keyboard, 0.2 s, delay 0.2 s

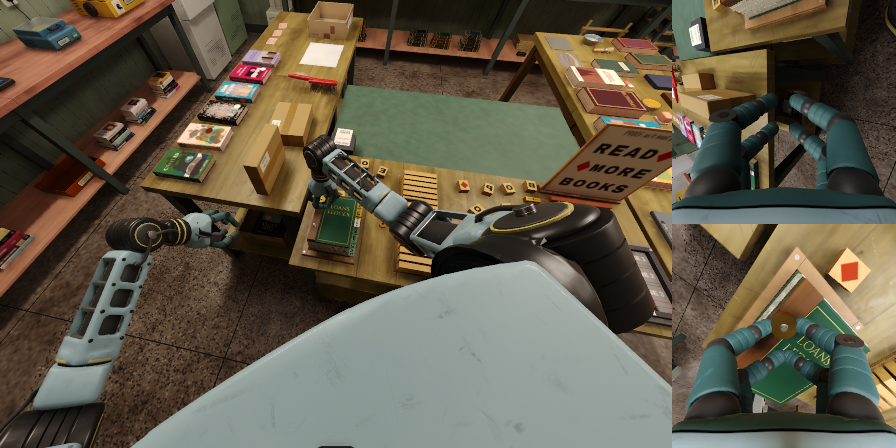R -40 626 443, 0 100 -1, 86 0 52, 19, tips 18 -17 130, 19 18 131, -19 5 126, -19 -5 126. L -300 551 303, 33 80 51, -14 57 -81, 11, tips 19 13 131, 19 -14 131, -19 -14 131, -19 14 131. Base. Head -30 60. Camera 740, 0 87 50, 100 0 0

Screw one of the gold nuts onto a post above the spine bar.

R> a3 s1 e8 x15 index 0 0 -1
